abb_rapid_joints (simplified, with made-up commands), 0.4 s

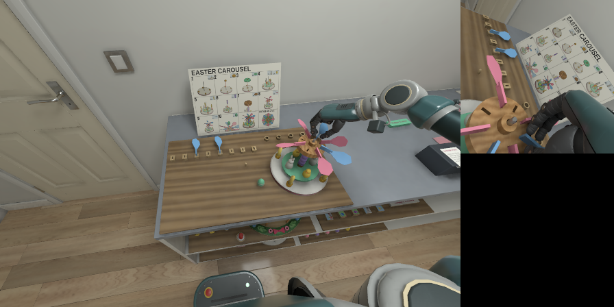R joints 70 88 -73 98 113 -53 -44, 495 -386 195, 9 2 -100, 72 69 8, 11, tips 15 34 125, 24 61 125, 7 60 126, -10 42 59, -22 41 53. Torso joints 753. Base. Camera 127 -17 617, 61 -9 -78, -15 -99 0
MoveAbsJ [70.0,87.8,-72.5,98.0,113.5,-52.8,-43.5], v10, fine, tool0;
g_MoveTo 11.1;
Set_thumb [14.9,34.4,124.6];
Set_index [24.0,60.5,125.2];
Set_middle [6.8,60.4,125.9];
Set_ring [-10.3,41.8,58.7];
Set_little [-21.8,41.0,53.4];
Set_torso [752.6];
Set_base [0.0,0.0,0.0];

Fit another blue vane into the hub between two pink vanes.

MoveAbsJ [70.6,87.8,-71.9,98.0,113.3,-53.8,-42.9], v20, fine, tool0;
g_MoveTo 16.6;
Set_thumb [14.9,31.4,124.2];
Set_index [24.1,62.8,125.3];
Set_middle [6.8,63.0,125.7];
Set_ring [-10.3,41.3,62.7];
Set_little [-21.0,39.0,58.5];
Set_base [-0.2,0.0,0.0];
